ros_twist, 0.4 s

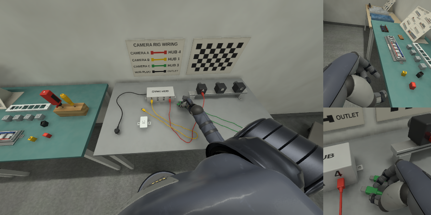R 511 -399 41, 55 33 -77, 52 -85 0, 2, tips 15 35 124, 16 61 125, 7 44 65, -9 41 57, -21 40 52. L 428 519 255, 70 -19 -68, -26 -97 0, 16, tips 15 -25 124, 15 -69 126, 6 -43 74, -10 -41 66, -21 -39 60. Base. Head -27 53. Camera 116 -35 693, 53 -27 -80, -46 -89 0

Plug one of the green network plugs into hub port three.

right_twist: {linear: {x: 0.003, y: 0.064, z: 0.096}, angular: {x: -0.01, y: 0.01, z: -0.63}}
right_gripper: {position: 0.000}
right_thumb: {thumb_x: 0.000, thumb_y: 0.000, thumb_z: 0.000}
right_index: {index_x: 0.000, index_y: 0.000, index_z: 0.000}
right_middle: {middle_x: 0.000, middle_y: 0.003, middle_z: -0.001}
right_ring: {ring_x: -0.002, ring_y: 0.002, ring_z: -0.001}
right_little: {little_x: 0.000, little_y: 0.000, little_z: 0.000}
left_twist: {linear: {x: 0.000, y: 0.000, z: 0.000}, angular: {x: 0.00, y: 0.00, z: 0.00}}
left_gripper: {position: 0.016}
left_thumb: {thumb_x: 0.000, thumb_y: 0.000, thumb_z: 0.000}
left_index: {index_x: 0.000, index_y: 0.000, index_z: 0.000}
left_middle: {middle_x: 0.000, middle_y: 0.000, middle_z: 0.000}
left_ring: {ring_x: 0.000, ring_y: 0.000, ring_z: 0.000}
left_little: {little_x: 0.000, little_y: 0.000, little_z: 0.000}
cmd_vel: {linear: {x: 0.000, y: 0.000}, angular: {z: 0.000}}
head: {pan: 0.00, tilt: 0.00}
